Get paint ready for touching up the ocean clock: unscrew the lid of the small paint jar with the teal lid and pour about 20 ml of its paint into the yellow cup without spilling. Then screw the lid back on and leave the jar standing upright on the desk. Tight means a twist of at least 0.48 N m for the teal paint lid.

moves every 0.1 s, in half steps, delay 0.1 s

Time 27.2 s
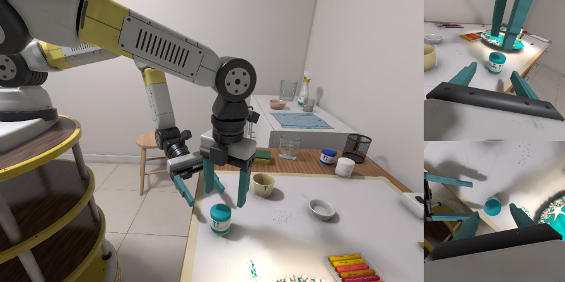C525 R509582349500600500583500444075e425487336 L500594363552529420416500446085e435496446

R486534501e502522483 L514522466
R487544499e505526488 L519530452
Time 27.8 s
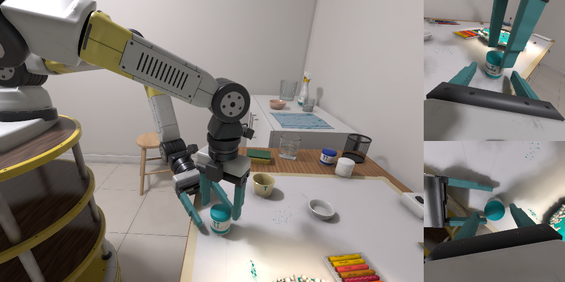C525 R507592349500600500583500444075e426492333 L506601351552529419416500446085e437506437

R498502500 L512502474
L505500488
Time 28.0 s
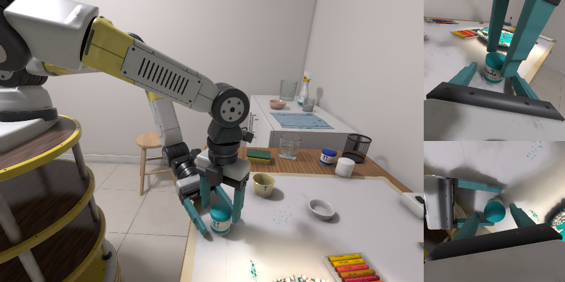C525 R507594349500600500583500444075e426493333 L508602347552529419416500446085e438508434

L501498498500500500500
hold
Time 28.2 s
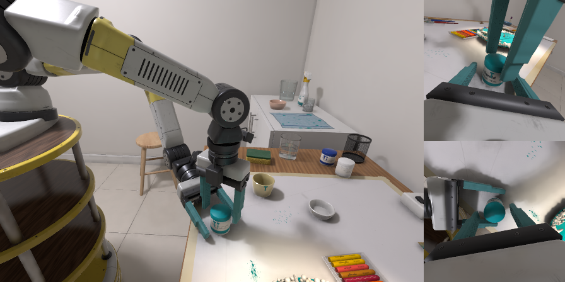C525 R507594349500600500583500444075e426493333 L509602345552529419416500446085e438509433

hold
R498498500500498498460 L498498500500500500460
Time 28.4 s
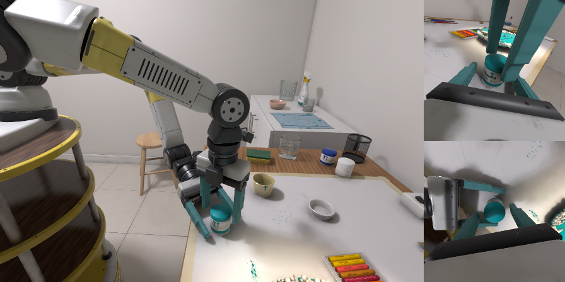C525 R507594349500600500583500444075e426493333 L509602345552529419416500446085e438509433

R498498500500498498460 L496498501500500500460
R498498500500500500460 L496496501500500500460
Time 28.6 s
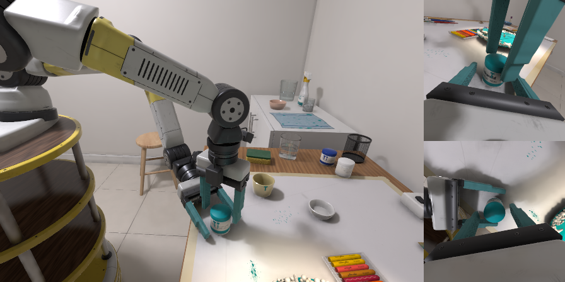C525 R507594349500600500583500444075e426492333 L509602345552529419416500446085e438509433

R498496500500500500460 L498496500
R496498501500500500460 L498498500500500500460
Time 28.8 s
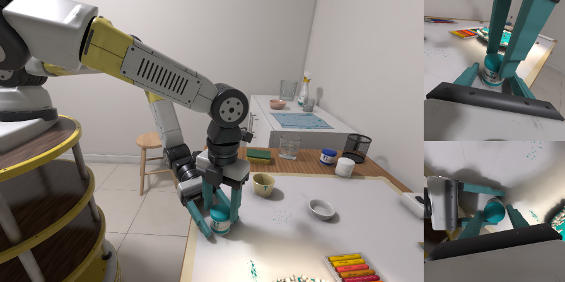C525 R507594349500600500583500445052e426492333 L509602345552529419416500446064e438509433

R496498501500500500490 L498498500500500500460
R498498500500500500490 L498498500500500500490
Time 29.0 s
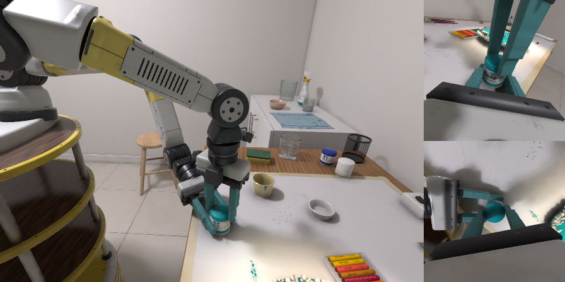C525 R507594349500600500583500445051e426492333 L509602345552529419416500446047e438509433

R498498500500500500490 L498498500500500500490
L498498500500500500490
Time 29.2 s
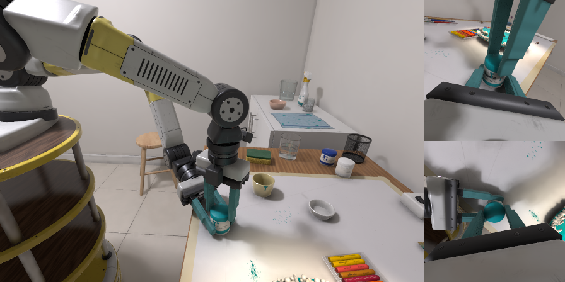C525 R507594349500600500583500445051e426492333 L509602345552529419416500446047e438509433

R498498500500498500500
R498498500500484500500
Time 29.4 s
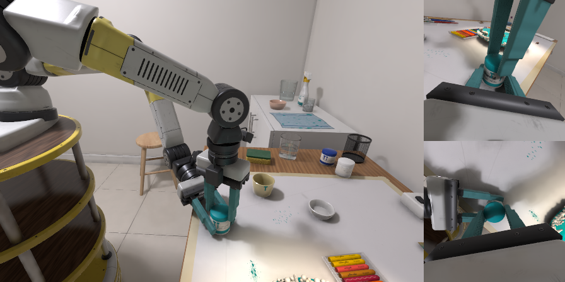C525 R507594349500600500583500445051e426492333 L509602345552529419416500446046e438509433

R496498501498466500500
R496498501498442500500
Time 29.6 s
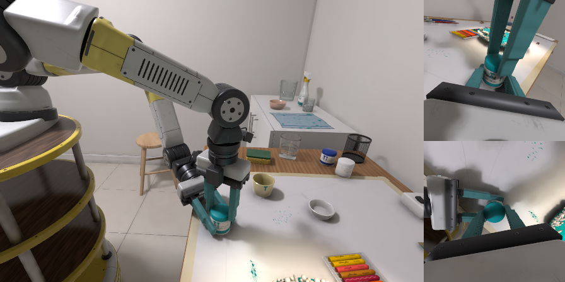C525 R507594349500600500585500447051e426493333 L509602345553529420417500445046e438508433

R496498501500422500500
R496498501500406500500
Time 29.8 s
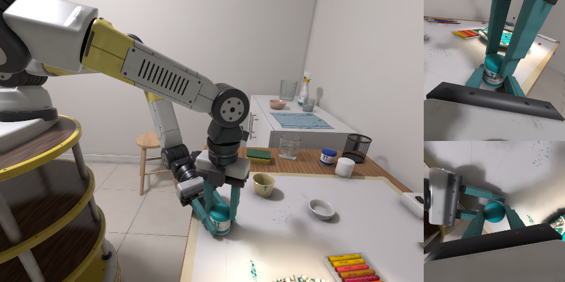C525 R507594349500600500593500464051e426493332 L509602345554529421417500444046e438508433

R496498501500396500500
R498498500500394500500
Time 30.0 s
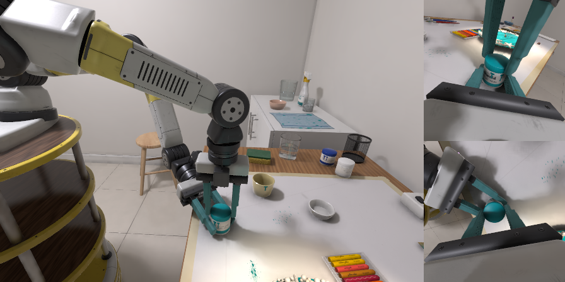C525 R507594349500600500600500497051e426494331 L509602345552529420416500445046e438508433

R498498500500394500500
R498498500500394500500
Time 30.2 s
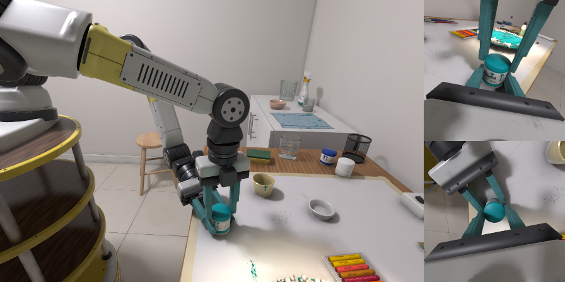C525 R507594349500600500596500527051e426496329 L509602345552529419416500446046e438509433

R496498501500396500500
R496498501500396500500
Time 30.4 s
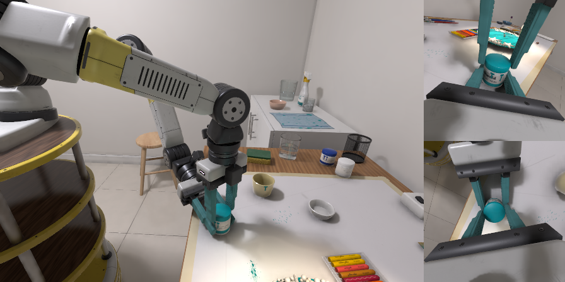C525 R507594349500600500571500570051e426497327 L509602345552529420416500446046e438509433

R496498501500394500500
R498498500500394500500
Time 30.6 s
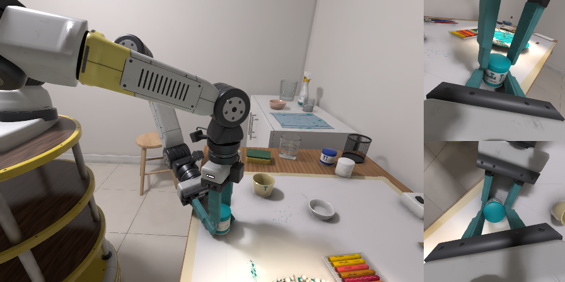C525 R507594349500600500539500592051e425499326 L509602345552529420416500446046e438509433

R498498500500396500500
R498498500500396500500
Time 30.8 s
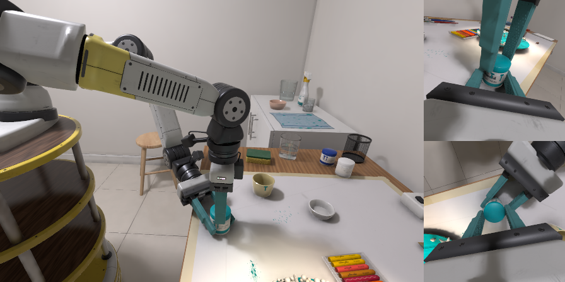C525 R507594349500600500500500600051e425500325 L509602345552529420416500446046e438509433

R496498501500394500500
R496498501500394500500
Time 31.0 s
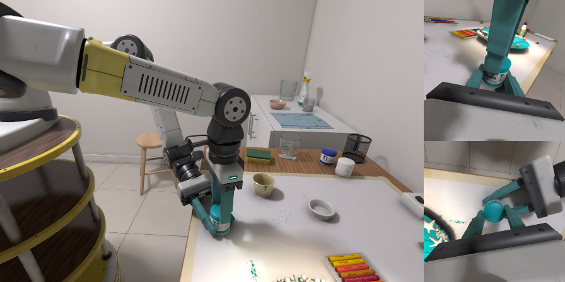C525 R507594349500600500462500593051e425502324 L509602345552529420416500446046e438509433

R496498501500394500500
R498498500500394500500
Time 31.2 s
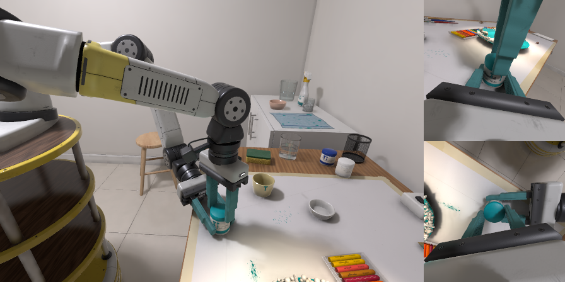C525 R507594349500600500429500570051e425503323 L509602345552529420416500446046e438509433

R498498500500396500500
R498498500500396500500
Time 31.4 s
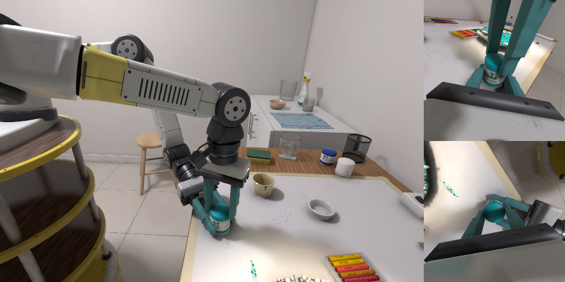C525 R507594349500600500407500537051e425504322 L509602345552529420416500446046e438509433

R496498501500394500500
R496498501500394500500
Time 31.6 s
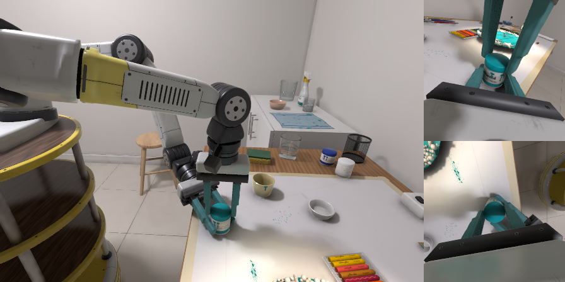C525 R507594349500600500400500499051e425506322 L509602345552529420416500446046e438509433

R498498500500394500500
R498498500500396500500
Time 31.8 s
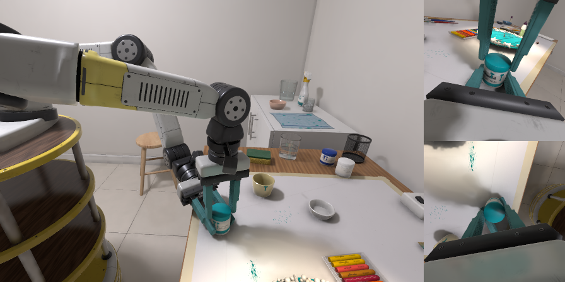C525 R507594349500600500408500460051e425506321 L509602345552529420416500446046e438509433

R498498500500396500500
R496498501500394500500
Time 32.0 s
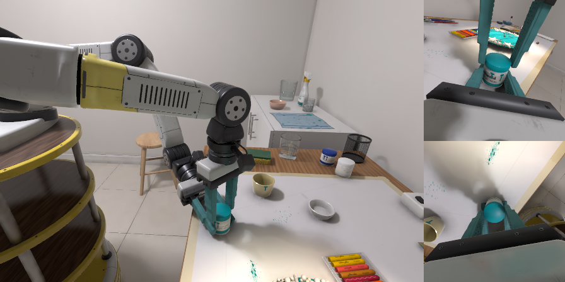C525 R507593349500600500431500428051e425508321 L509602345552529420416500446046e438509433

R496498501500396500500
R498498500500412500500
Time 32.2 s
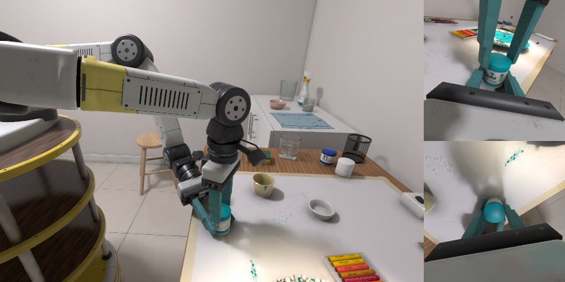C525 R507593349500600500464500407051e425508320 L509602345552529420416500446046e438509433

R498496500498432500500
R499494502498462500500
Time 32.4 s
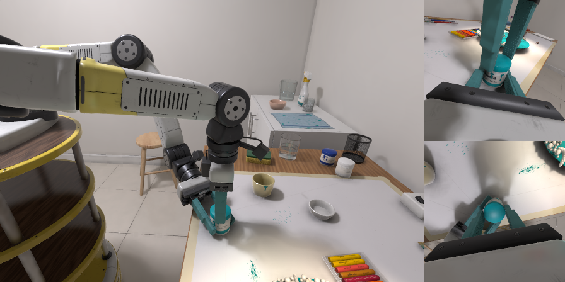C525 R507593349500600500498500400051e425509320 L509602345552529419416500446046e438509433

R499490502500486500500 L498498500
R496482501
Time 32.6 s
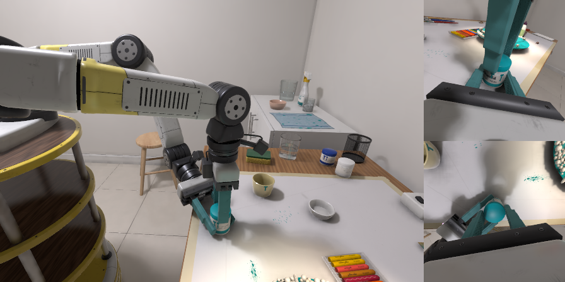C525 R507593349500600499514499401051e425509320 L509602345552529420416500446046e438509433

R496478501
R498484500
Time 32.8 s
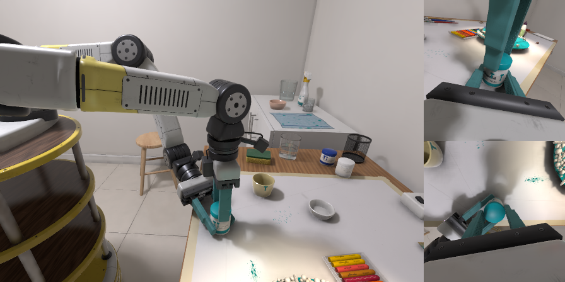C525 R507591349500600500515500401051e425509320 L509602345552529419416500446046e438509433

hold
hold
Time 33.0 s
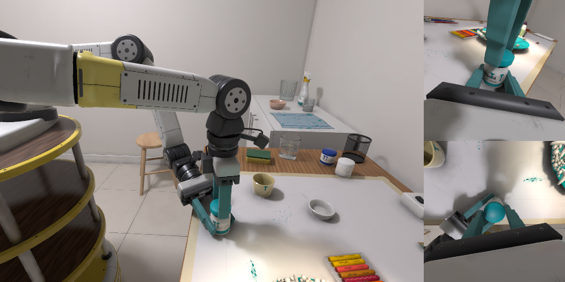C525 R507590349500600500515500401051e424508320 L509602345552529420416500446046e438509433

hold
R489470490500500498500
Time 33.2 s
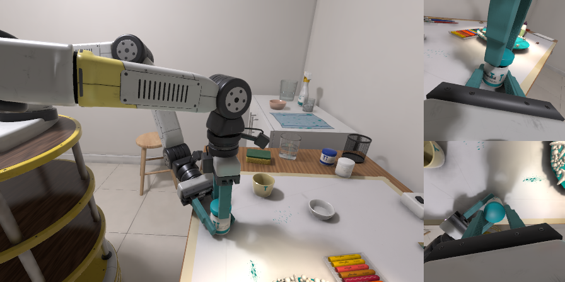C525 R507590349500600500515500401051e424508320 L509602345552529420416500446046e438509433

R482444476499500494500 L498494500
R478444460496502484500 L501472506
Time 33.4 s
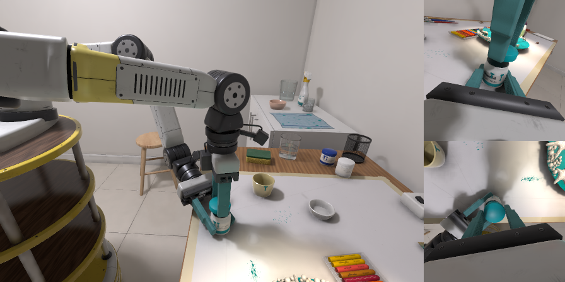C525 R506586347501600499515499401051e424506318 L509602345551529419416500446046e438509433

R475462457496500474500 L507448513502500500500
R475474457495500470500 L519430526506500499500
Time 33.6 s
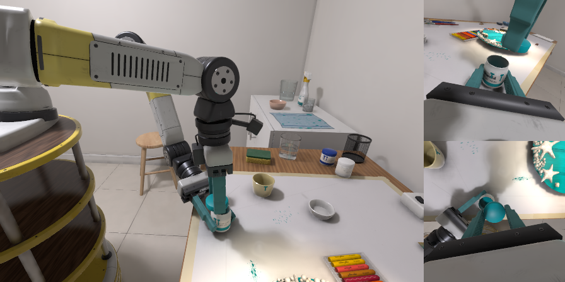C525 R504580342508600497515496401051e419500312 L510598346552529420416500446046e437507434

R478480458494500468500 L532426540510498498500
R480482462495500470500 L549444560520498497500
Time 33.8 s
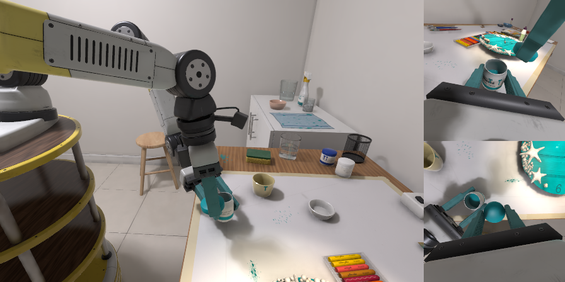C525 R502579339517598496514493401051e412494303 L511593348552531420416501446047e436500435

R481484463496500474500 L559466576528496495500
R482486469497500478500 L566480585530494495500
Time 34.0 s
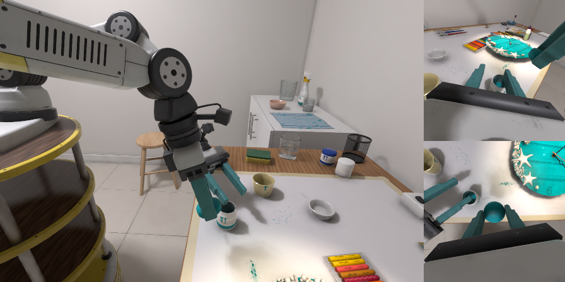C525 R499576333531595494513489401051e405489297 L518585356553537424417508446041e435493437

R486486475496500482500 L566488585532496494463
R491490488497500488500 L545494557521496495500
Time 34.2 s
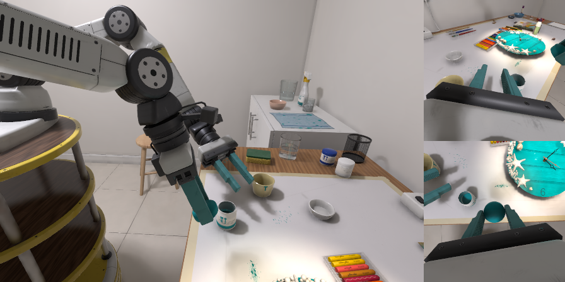C525 R497575330538592492512487402051e400486293 L526584365555545430418515445037e433489438

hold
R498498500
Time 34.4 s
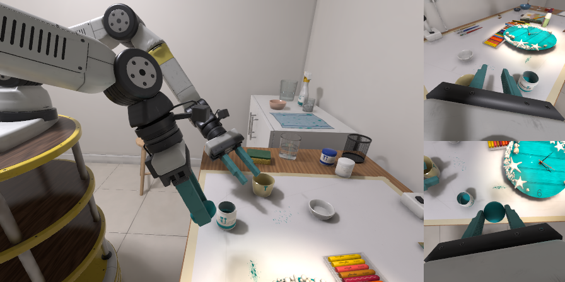C525 R497574329541591492512486402051e397484291 L530583370557548433419520445036e433488439

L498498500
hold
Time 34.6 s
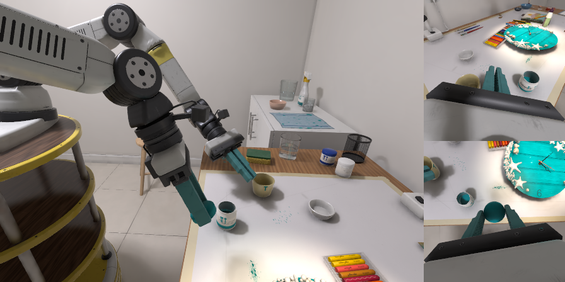C525 R497574329541591492512486402051e397484291 L530583370557548433419520445000e433488439

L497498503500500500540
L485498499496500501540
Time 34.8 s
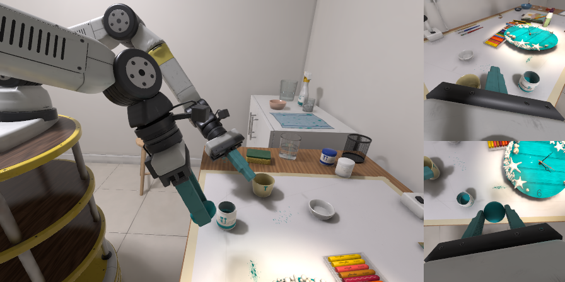C525 R497574329541591492512486402051e397484291 L530583370557548433419520445000e433488439

L468496495488502501540
L449494494480504503540
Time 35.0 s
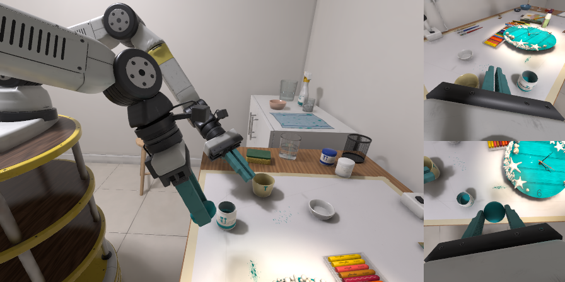C525 R497574329541591492512486402051e397484291 L528583370557547432419519445017e433488439

L435494493476504504540
L426498491472504505539
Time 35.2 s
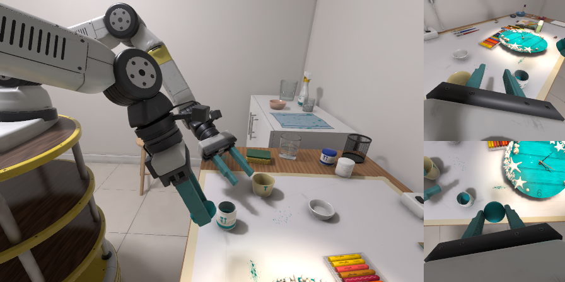C525 R497574329541591492512486402051e397484291 L524583369556543429418515445046e433487442

L421506488472504505500
L430520492479504505500
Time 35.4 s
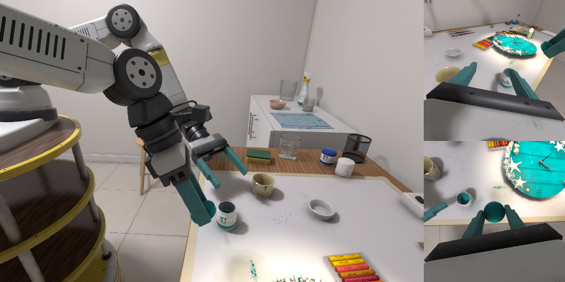C525 R497574329541591492512486402051e397484291 L514583368554535423417506445085e432487446

L445534495486504503500
L462542497
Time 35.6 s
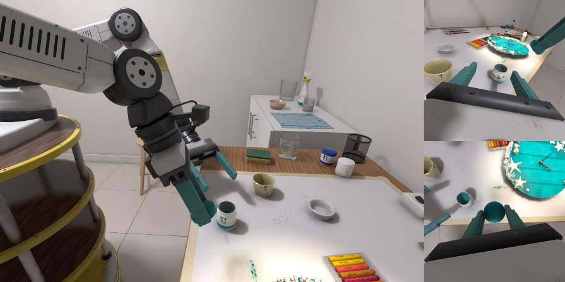C525 R497574329541591492512486402051e397484291 L507586367552531421416501445085e433490449

L475540498
L485526499
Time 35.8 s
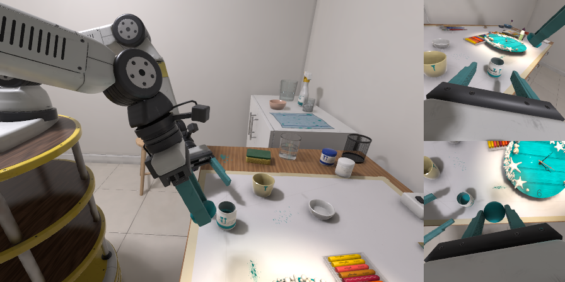C525 R497574329541591492512486402051e397484291 L504590367552530420416500446085e434494450

L492512500
hold
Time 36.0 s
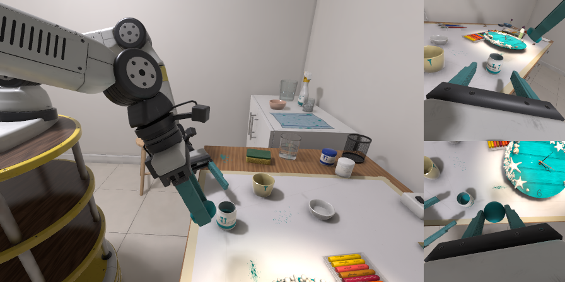C525 R497574329541591492512486402051e397484291 L503593367552530420416500446085e434496450

hold
L500500498
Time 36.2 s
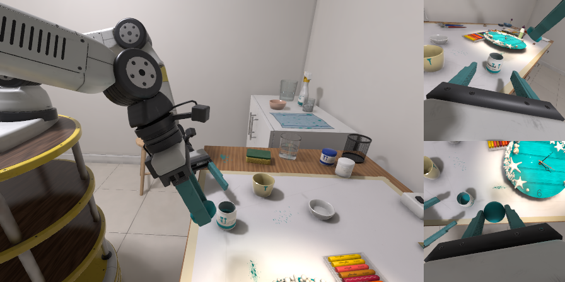C525 R497574329541591492512486402051e397484291 L502594366552530420416500446085e435496450

L509510486
L519520469498500499500
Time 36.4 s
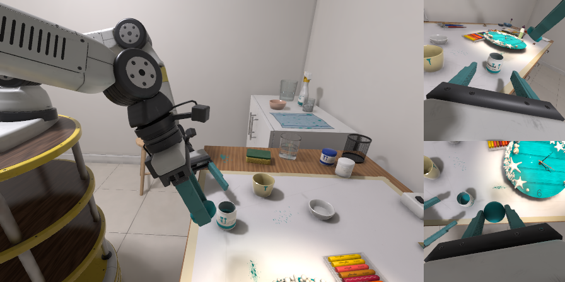C525 R497574329541591492512486402051e397484291 L503594366552530420416500446085e435497449

L527528457
L529528450
